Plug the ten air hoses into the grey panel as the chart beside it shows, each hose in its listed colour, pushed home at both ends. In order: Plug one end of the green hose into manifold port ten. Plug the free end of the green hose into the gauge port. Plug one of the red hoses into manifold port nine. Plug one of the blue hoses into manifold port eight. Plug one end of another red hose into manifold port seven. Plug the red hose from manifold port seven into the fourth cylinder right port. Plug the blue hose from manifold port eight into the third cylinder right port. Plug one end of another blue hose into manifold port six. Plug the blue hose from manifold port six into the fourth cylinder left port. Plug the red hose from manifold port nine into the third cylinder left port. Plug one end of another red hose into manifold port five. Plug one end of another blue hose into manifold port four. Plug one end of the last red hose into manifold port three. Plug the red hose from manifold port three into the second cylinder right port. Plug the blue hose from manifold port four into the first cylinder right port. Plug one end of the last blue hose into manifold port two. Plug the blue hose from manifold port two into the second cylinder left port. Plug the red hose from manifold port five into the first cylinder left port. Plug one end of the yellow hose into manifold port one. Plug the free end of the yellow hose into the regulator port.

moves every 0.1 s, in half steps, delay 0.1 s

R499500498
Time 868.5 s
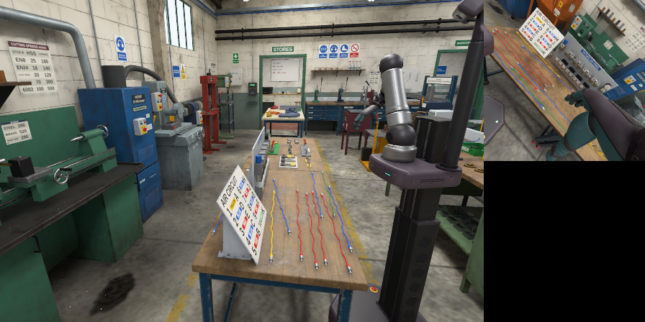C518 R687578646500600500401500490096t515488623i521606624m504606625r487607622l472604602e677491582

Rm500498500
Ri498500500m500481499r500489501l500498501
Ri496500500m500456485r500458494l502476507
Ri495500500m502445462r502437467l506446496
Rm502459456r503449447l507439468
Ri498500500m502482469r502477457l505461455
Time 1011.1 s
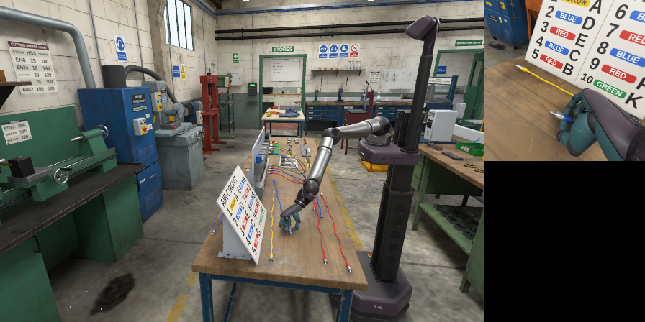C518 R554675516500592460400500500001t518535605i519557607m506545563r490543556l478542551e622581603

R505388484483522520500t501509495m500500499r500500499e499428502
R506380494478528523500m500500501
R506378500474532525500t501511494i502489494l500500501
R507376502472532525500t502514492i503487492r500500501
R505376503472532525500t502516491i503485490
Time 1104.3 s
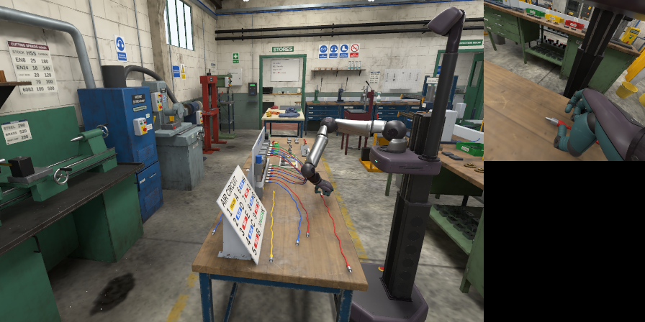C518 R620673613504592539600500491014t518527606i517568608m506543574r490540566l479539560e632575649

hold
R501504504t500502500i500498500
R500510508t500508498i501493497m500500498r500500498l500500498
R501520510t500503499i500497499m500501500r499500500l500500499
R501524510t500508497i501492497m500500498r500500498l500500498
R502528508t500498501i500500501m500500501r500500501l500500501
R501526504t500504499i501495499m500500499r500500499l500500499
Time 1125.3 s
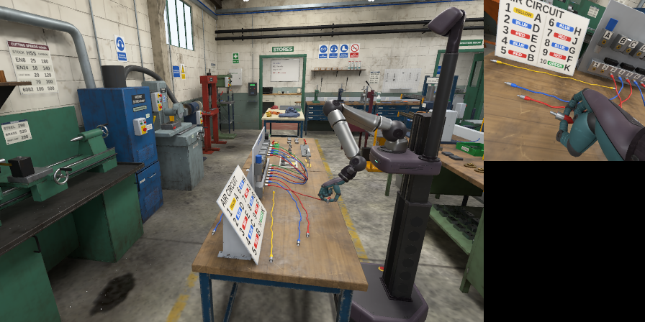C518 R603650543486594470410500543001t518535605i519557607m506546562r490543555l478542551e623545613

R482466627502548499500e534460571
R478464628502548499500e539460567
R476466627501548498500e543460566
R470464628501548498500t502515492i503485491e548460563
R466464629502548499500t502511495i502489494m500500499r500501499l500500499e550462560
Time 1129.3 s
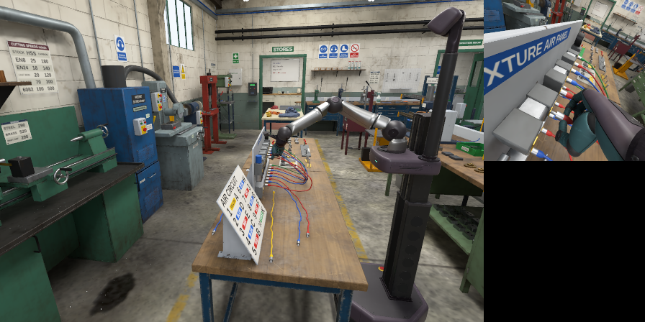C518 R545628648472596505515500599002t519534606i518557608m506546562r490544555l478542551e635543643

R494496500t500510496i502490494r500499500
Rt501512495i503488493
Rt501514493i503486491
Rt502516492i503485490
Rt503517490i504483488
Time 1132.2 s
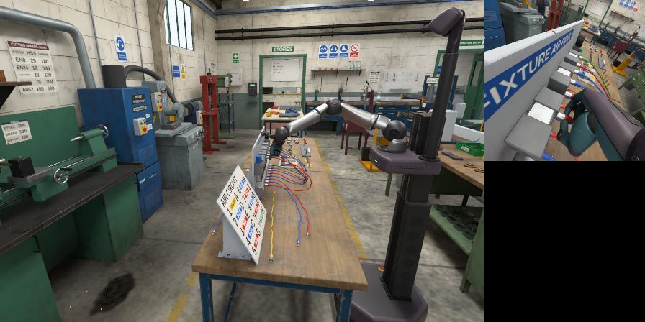C518 R542628648471595505518500598000t518536605i518557607m506546562r490543556l478542551e633546641

Rt503523484i505477483
R508498498t502522486i505478485
Rt502518489i504482488r500501500
Rt502520487i504480486
Rt502522485i505478484
R506498498t501512493i503487493
R502498501t499500500i500499500r500499500
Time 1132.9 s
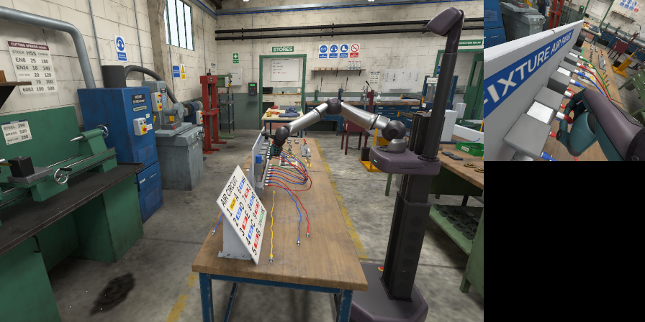C518 R542628648471596505517500599001t518536605i519557607m506546562r490544556l478542551e633545641

R502498501t500498500i500502500
Rt500496501i500504500
R502496501t499491501i499509499m500499503r500499502l500499501
R504492501t499490501i499509499m500498507r500498504l501498505
R512480498t499495500i499506500m500498507r500499503l500499503
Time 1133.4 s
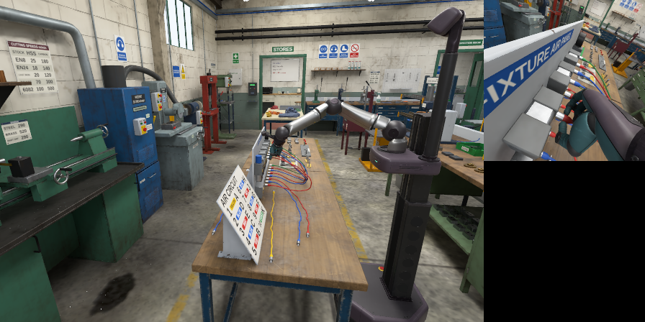C518 R542628648471596505517500599006t518532606i518561608m506545562r490543556l478542551e633545641

R526470496t500500499i500501500m500499507r500499506l501498504e517478514
R543458491m500500505r500499505l501498503
R561456481500498500500t500501500l501498503
R567458465500492500500m500500502r500500502l500500502
R565466440500484500500m500500501r500500502
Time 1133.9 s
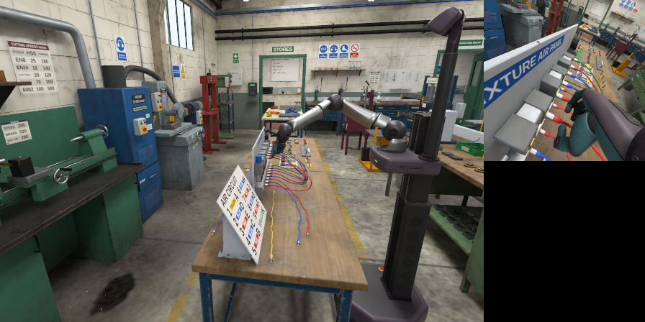C518 R548622647471595505517500599014t518526606i517568607m506543573r490540564l479538557e638539644

R551476415500476500500l500500501
R534486391500470500500l500500501
R518498375500464500500l500500501
R511510365500462500500e482496470
R508522364498460501500e476506468
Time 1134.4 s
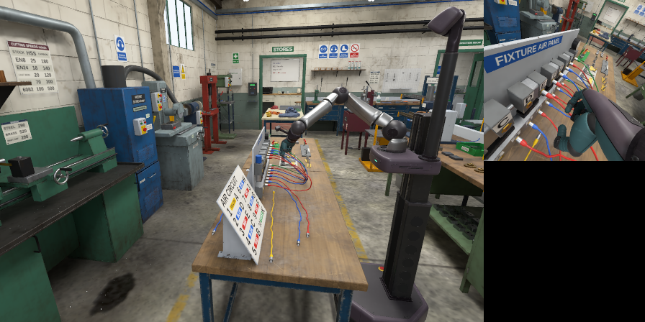C518 R557617632470595501503500600014t517526607i517568607m506543574r490540566l478539559e643530642

R507532364499460502500e469516468
R507538366499460502500
R507542366501460502500
R507544366498460501500
R508544368498460501500
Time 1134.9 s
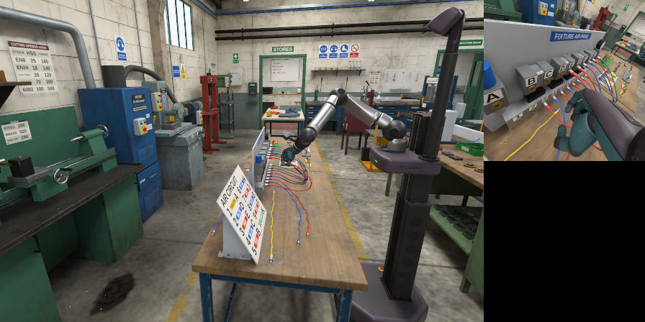C518 R558624601470595492472500596014t517526607i517568607m506543574r490540566l478539559e637532635

R508544368498460501500
R508544368499460502500e459542448
R505544367499460502500
R506544369499460502500
R506544369499460502500
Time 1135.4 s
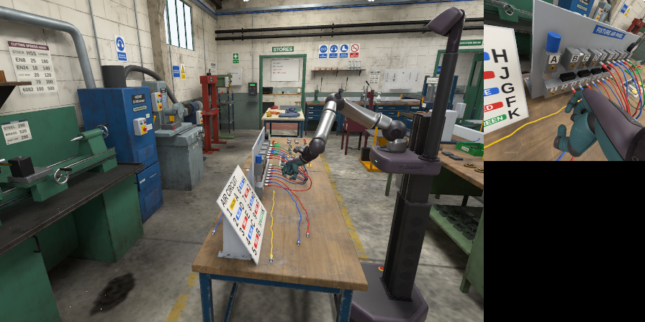C518 R559634572474595483446500584014t517526607i517568607m506543574r490540566l478539559e628539624

R506544369499460502500
R506544369498462501500
R508544368498462501500e473550431
R508542368498462501500e475554432
R506544369499460502500
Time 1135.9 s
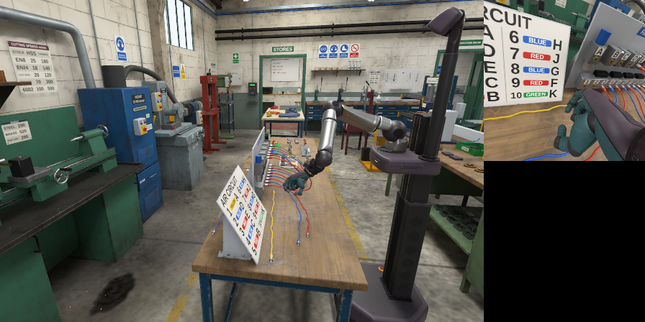C518 R560643544479595476424500566014t517526607i517568607m506543574r490540566l478539559e622547610

R506544369499460502500
R505544367498460501500
R505544373496462501500
R506548381496464501500
R504556403498470501500
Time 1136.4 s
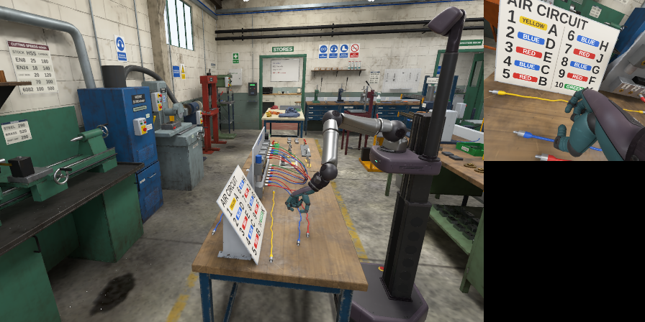C518 R561652519486594471410500544014t517526607i517568607m506543574r490540566l478539559e618558594

R505564427499478502500e500564446
R503568455499486502500e500564460
R504570478e500564473
R500560494e501550483
R502548501
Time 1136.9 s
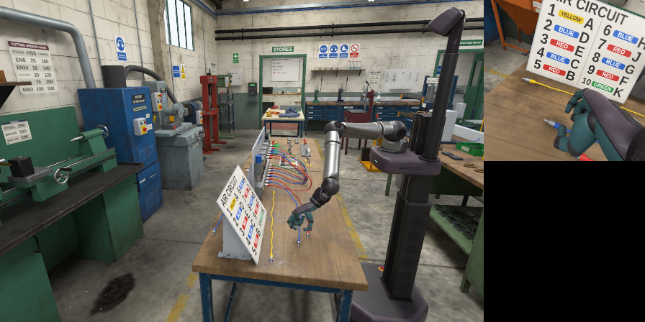C518 R562666501491594467404500527014t517526607i517568607m506543574r490540566l478539559e618571583

R501528504
hold
R502502501500500500500
hold
hold
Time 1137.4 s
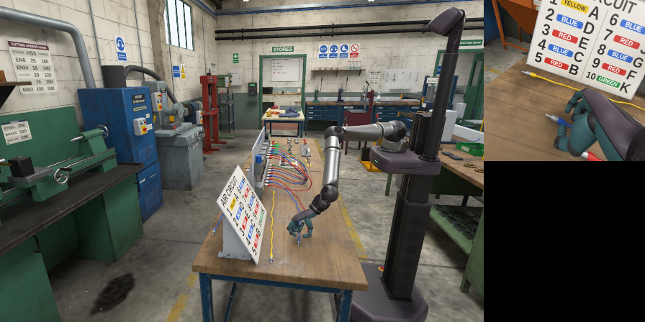C518 R562673501491594467404500527014t517526607i517568607m506543574r490540566l478539559e618575582

hold
R500504500t500502500i500499500
R499510496t500505499i500496499m500500499r500500499
R496518495500502500500t500503500i500497500m500500501r500500501
R498524492t500506498i501495498m500500499r500500499l501501499
R499526496t500500501i500500501m500500501r500500501l501500500
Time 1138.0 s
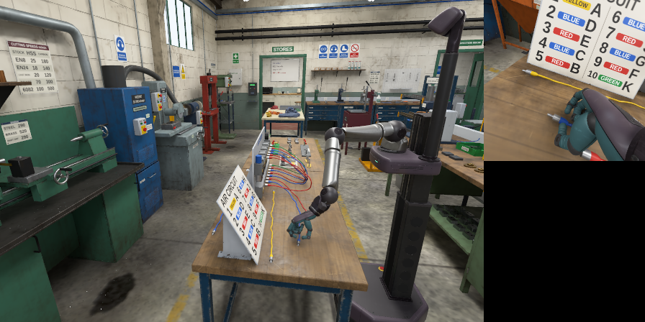C518 R561675500491594467404500527009t518530606i518565607m506543574r490540566l478539559e619577581

R499524498t500503499i500496499m500500499r500500499l500500499
R501520502t500497501i500501501m500500501r500500501l500500501
R502514501t500498500
hold
hold
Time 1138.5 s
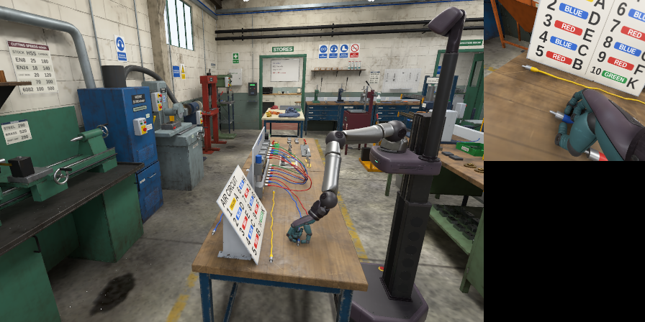C518 R561680499491594467404500527008t518530606i518564607m506543574r490540566l479539559e619581579

hold
Rt500504501i500496501
hold
R502502501i500495500
Rt500503500i501495500
Rt499500500i500499500
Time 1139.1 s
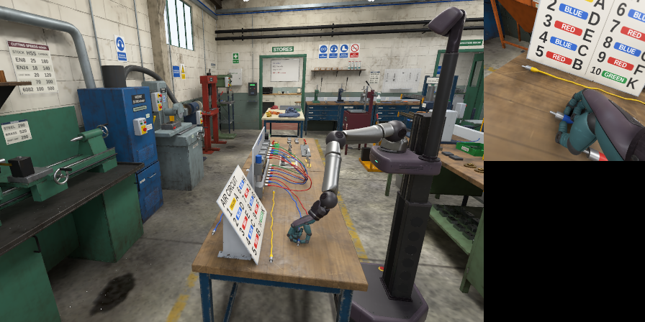C518 R561680499491594467404500527003t518533606i518560608m506543574r490540566l479539560e620581578

Rt500505497i501493496m500500498r500500498l500500499
Rt501513492i502487491m500500497r500500497l500500497
Rt502519489i504482488m500500497l501500497
Rm500500497r500500497
Rt502519490i504482490m500500497r500500497l501501498
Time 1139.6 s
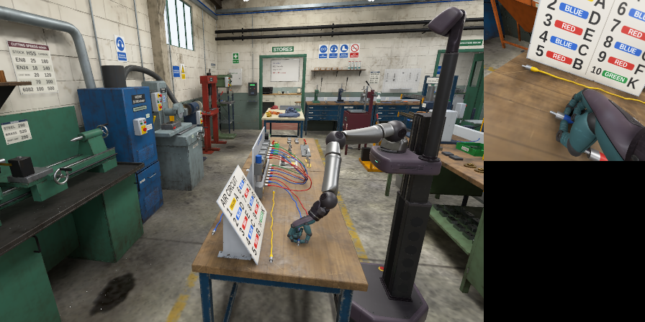C518 R561680499491594467404500527000t518535605i519558606m506543571r490540564l479539557e620581578

Rm500500497l500500498
Rm500500497r500500497l500500498
Ri504482489m500500497l500500498
Rm500500497r500500497l500501498
hold
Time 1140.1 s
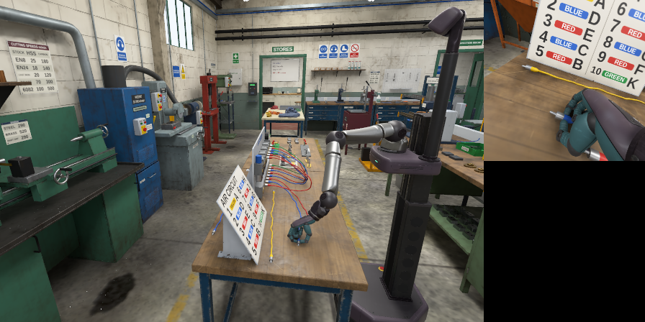C518 R561680499491594467404500527000t518535605i519557607m506543567r491540560l479540554e620581578

Rm500501498r499501498l500501498
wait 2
R506492505m500501498r500501499l500501499
R507480510
R508460520
R509438531500504500500t502515491i503485491r500501499
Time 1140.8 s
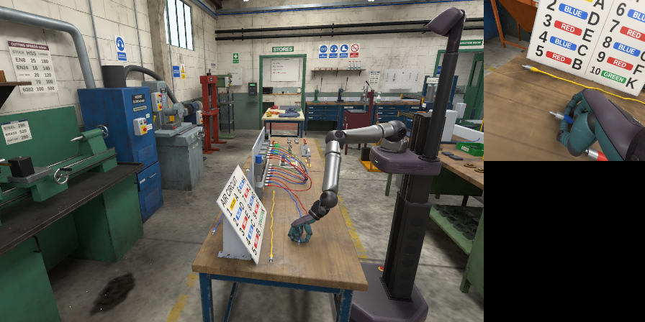C518 R561679500491594467404500527001t518535606i519557607m506545563r490541557l478542551e619580579

R517422549500510500500t502511494i502489494m500501499r500501498l500501499
R524414564500516500500t501508496i501492496
R530416583500526500500t502510495i502490495r500501499e496426564
R536420596502534499500t502513493i503488493m500499501l500499500e501430565
R539428607502540499500t502515492i503486492r500501501e504436561
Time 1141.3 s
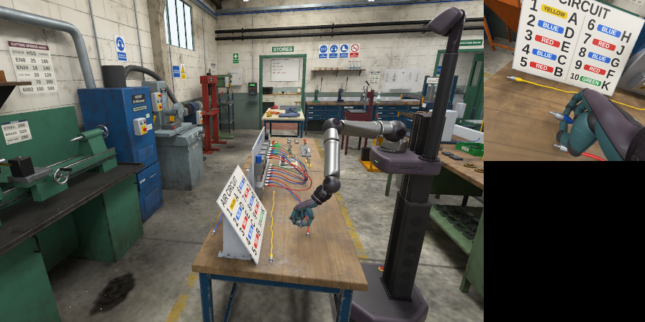C518 R564665510488594468406500535002t518535606i518558608m506546562r490543555l478543550e618567589

R539436614501544498500t502517491i502484490e508438560
R536444619501546498500t502518489i500483488e510444562
R533448622503548497500t503519489i503482488e512450561
R530452625503548497500
R526454626503548497500
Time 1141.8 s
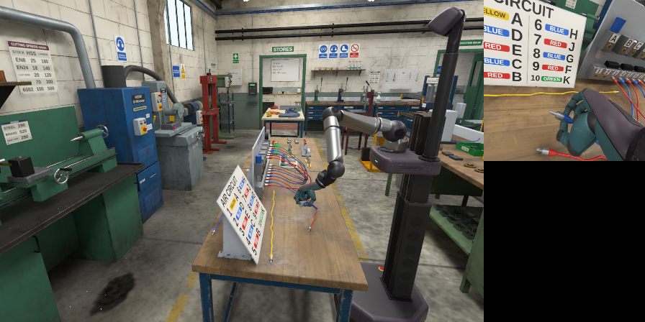C518 R571652533480594474421500562001t518535605i519558607m506545563r490543556l478542550e619554602

R520454626501548498500
R512454628502550499500
R506454628502550499500e526464563
R500456630501550498500e528466563
R494456630501548498500e528472563
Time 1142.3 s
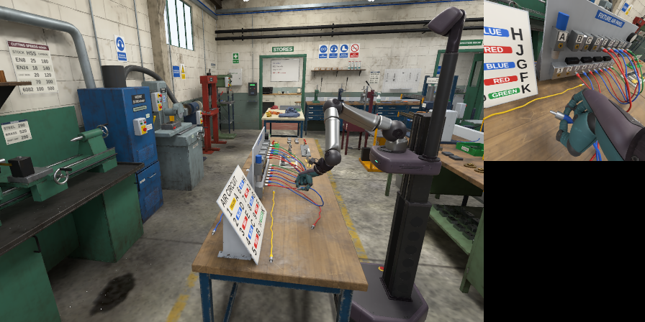C518 R574641562472595484450500587001t518536605i519558607m506545563r490543556l478542550e624544615

R487456629501548498500t502517490i503483489e529474560
R482456627501546498500t502515492i503485491
R478456626501546498500t501510495i502489494m500501499r499500499
R473454625501544498500t501507497i501492496
R470456626501544498500
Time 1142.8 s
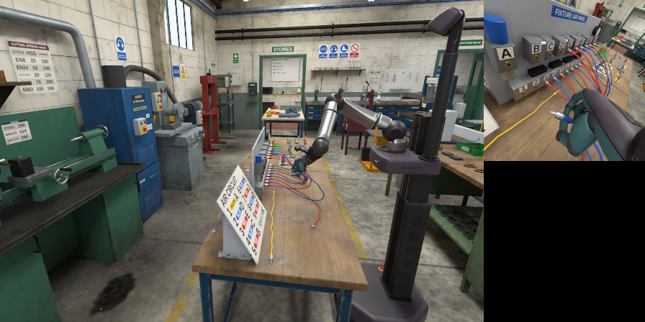C518 R571633586471595493479500598001t518535605i519558608m506545562r490543556l478542550e630538628

R467460623501544498500i501491495
R460466617501542498500
R451476599499534498500
R439490579500526500500e488530508
R429504555500516500500e475544495
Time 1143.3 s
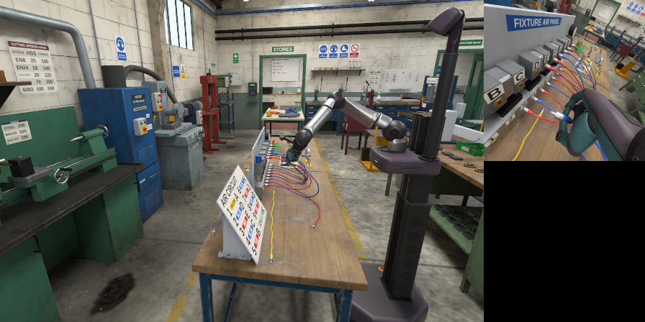C518 R561626612472596503511500599002t519535606i519558608m506546562r489543555l478542550e634536635

R425514535
R431514521m500499501
R441512512t501510495i501489494l501500501
R457506509t502513494i502488492
R473504506t502515492i503486491
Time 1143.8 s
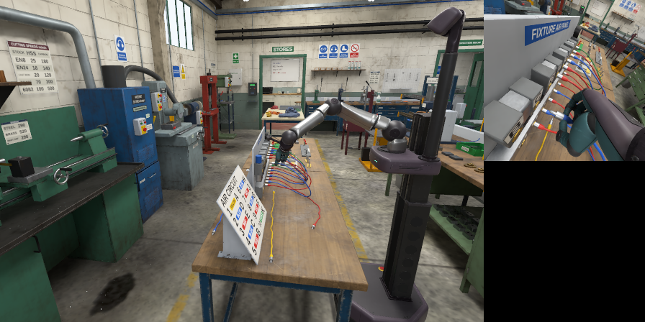C518 R547628619473596504516500599002t519535606i518558608m506545562r489543555l478542550e629545632

R487500504t501514493
Rt501509496i502491495m500500499l500501500
Rt501507497i502492495
hold
Rt500508497m500500501l501500500
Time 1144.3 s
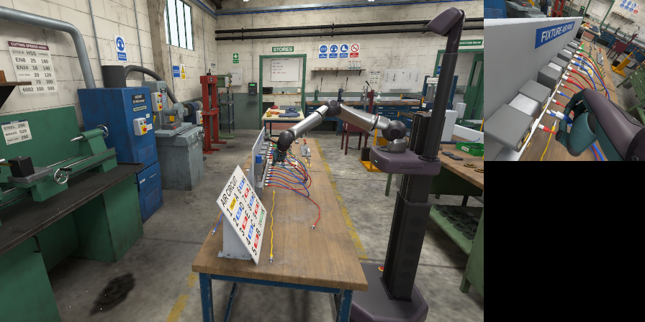C518 R544629619472596505516500599002t519535606i519558608m506545562r489543555l478543551e627547631

hold
R501498502
R496498501500498500500
R492498502
R488500502500496500500
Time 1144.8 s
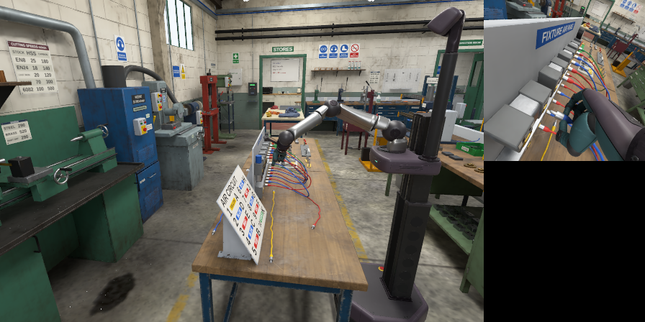C518 R544628619472596505516500599002t519535606i519558608m506545563r489543555l478542550e627547631

R489500504
R489498504
R490496503
R490494503
R492494502
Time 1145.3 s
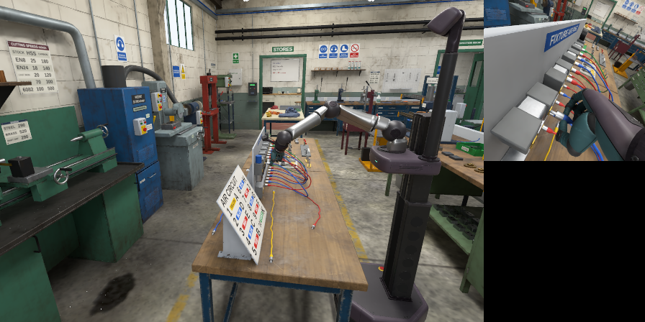C518 R541628620472596504514500599002t519535606i519558608m506545563r489543555l478542550e626548629

R492494502
Rt501510495i501489494
Rt502512493i502487492
Rt502515492i503486491
R498498501t503516492i504484490
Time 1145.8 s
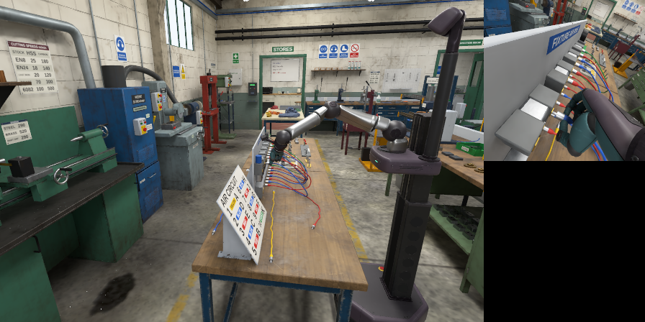C518 R540628620472596504515500599001t518535605i519558607m506545563r489543555l478542550e626549629

Rt503518490i504482488
hold
hold
R496498501t503521487i505479485
R492498500t504523486i506478484
R488496502t504524485i506477483
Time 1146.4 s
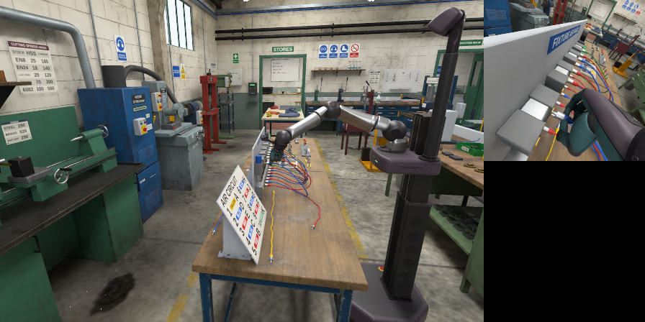C518 R539628620472596504515500599001t518536605i518558607m506545563r489543555l478542550e626549629

R484496501
R482496501i506476483
R477496501
R475494501
R475494501t504524484
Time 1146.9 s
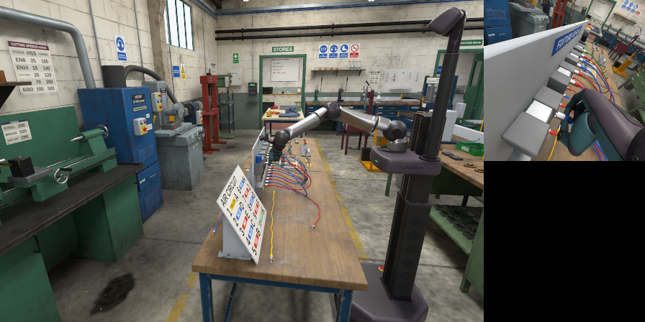C518 R537628620472596504515500599000t517536605i518558608m506545563r489543555l478542550e625551627

R482496501
hold
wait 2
R490496501
R498496501
R504498499
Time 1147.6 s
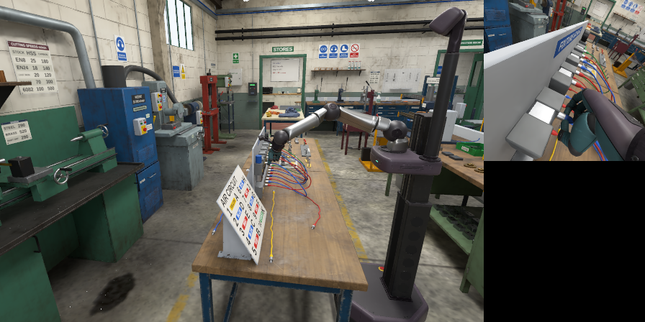C518 R537628620472596504515500599000t516537605i518558608m506545563r489543555l478542550e624551626

R510498499
R510498499
hold
hold
hold
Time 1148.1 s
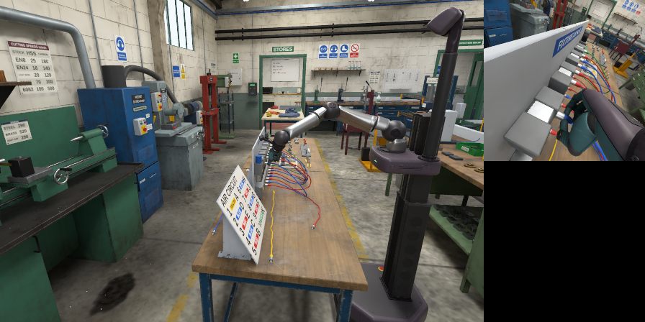C518 R537628620472596504515500599000t518537605i518558608m506545563r489543555l478542550e625550628

R504498501t502519488i504481487
R502498501t500507497i501492497
R501498502t500499500i500501500
R502496501t500497501i500503500
R504492501t500495500i500504499
R508486500t499491500i499509499m500499505r500498504l500498503
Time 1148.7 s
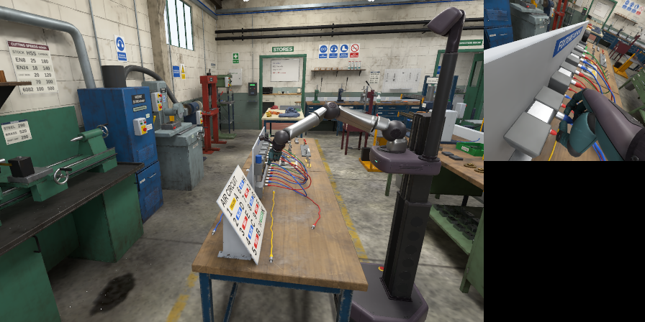C518 R537628620472596504514500599004t518534606i518561608m506545563r489543555l478542550e625550627

R520474498t500492502m500499506r501496505l501497504
R536464495t499496500i499504500m500500506r500499505l500498504
R557456487500498500500m500500506r500500503l501498504
R573456478500494500500t500501499m500500505r500500502
R583464462501486502500r500500502l501499503
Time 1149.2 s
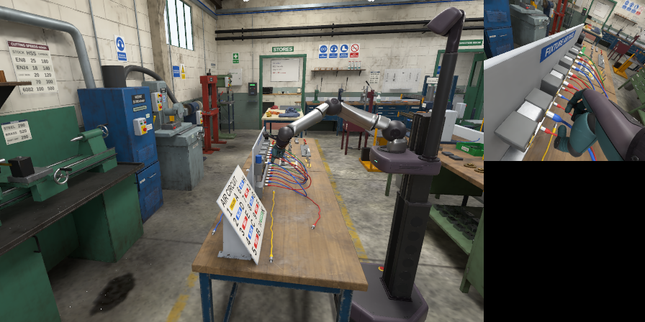C518 R542623619472596504514500599015t517526607i517568608m506544570r490541561l478539555e628544630

R583476443501478502500m500500502r500500502
R577490422500466500500r500500502e529458514
R568500408500458500500r500500502l500500501e521470506
R561508400498454501500r500500502
R559510398498452501500l500501501
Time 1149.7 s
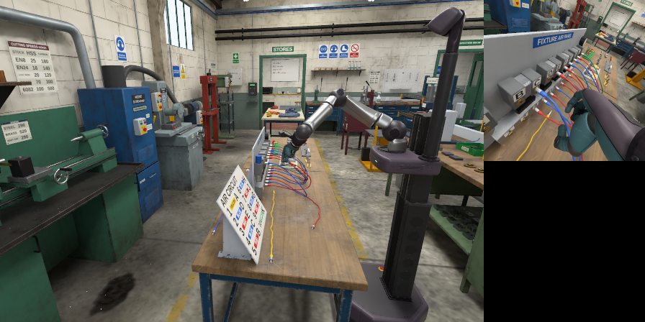C518 R558618607471596499497500600014t517527606i517568608m506544574r490541564l479538558e635533634

R558510396499452502500
R558510395499450502500
R558512395499450502500r500499501
R558510395498450501500e495496483
R558512396498450501500e492500480
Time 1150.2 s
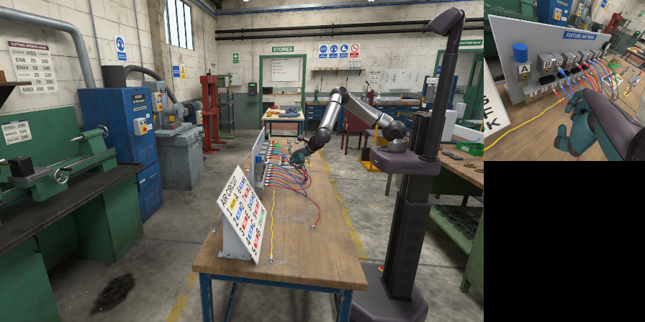C518 R569621584471595489462500593014t517527606i517568608m506544574r490541566l478539559e637529631

R556512397498450501500e490502480
R556512397498450501500e487504477
R556510395498450501500e485506473
R558510395498450501500e485508471
R558512395499450502500e482510468
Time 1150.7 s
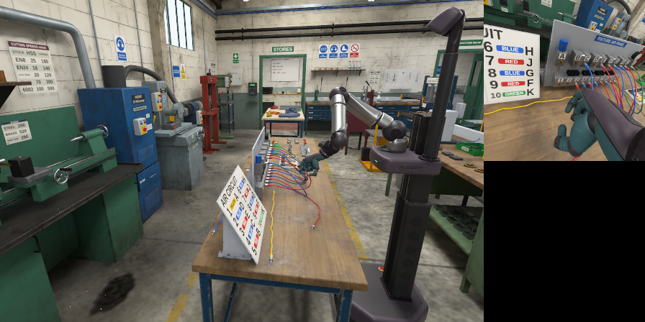C518 R581623562477595479432500573014t517527606i517568608m506544574r490540566l478539559e635529627

R556510397499450502500
R556510397498450501500
R556510397496450501500
R556512397496452501500
R552510403496454501500e480522462
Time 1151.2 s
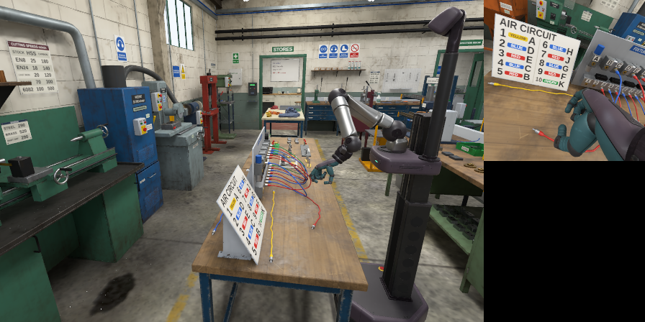C518 R594626537486594470409500541014t517527606i517568608m506544574r490540566l478539559e631531619

R546510413498460501500e479524467
R536506434498468501500e486518475
R528504454498478501500e490512482
R516500476
hold
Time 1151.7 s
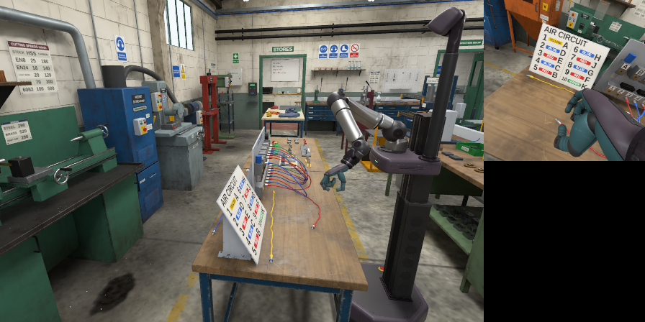C518 R602628522494594467402500518014t517527606i517568608m506544574r490540566l478539559e628535612

R504498499500498500500
hold
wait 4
R501498504
hold
hold
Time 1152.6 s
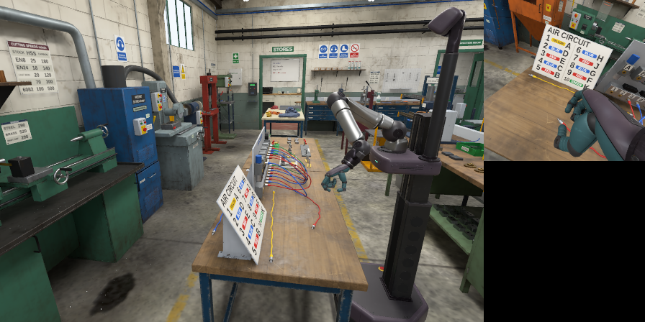C518 R602628521494594467401500516014t517527606i517568608m506544574r490540566l478539559e627535611

hold
hold
B500501500
B498505500
B496511500
B494517500
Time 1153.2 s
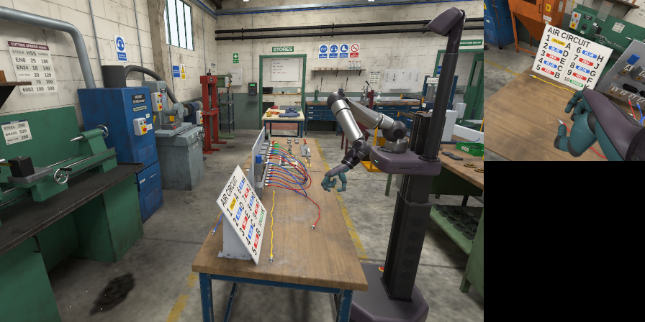C518 R602628520494594466401500517014t517527606i517568608m506544574r490540566l478539559e627535611

B493523501
B491529501
B489535501
B487540500
B486545501
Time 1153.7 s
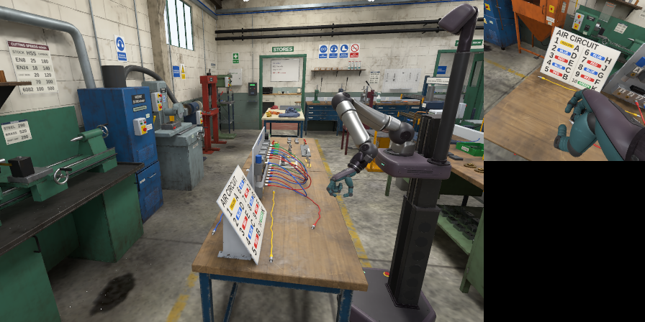C518 R605628505494594466401500516014t517527606i517568608m506544574r490540566l478539559e629535598

B485550501
B483554501
B482558501
B481561501
B480564501
